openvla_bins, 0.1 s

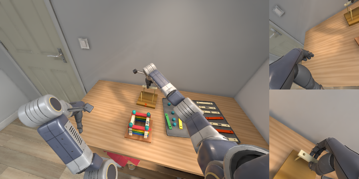R 111 -28 835, 0 77 64, 29 -61 74, 13, tips 15 33 124, 23 61 125, 6 61 125, -10 43 56, -22 42 51. L -242 141 491, 0 77 64, 13 63 -76, 96, tips 15 12 123, 21 -106 124, 4 -106 125, -13 -107 122, -28 -104 102. Base. Camera 626, 0 -77 -64

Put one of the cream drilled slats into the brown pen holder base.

128 137 136 128 128 128 0 128 128 128 128 128 128 128 128 128 128 128 128 128 128 128 128 128 128 128 128 128 255 128 128 128 128 128 128 128 128 128 128 128 128 128 128 128 128 128 128
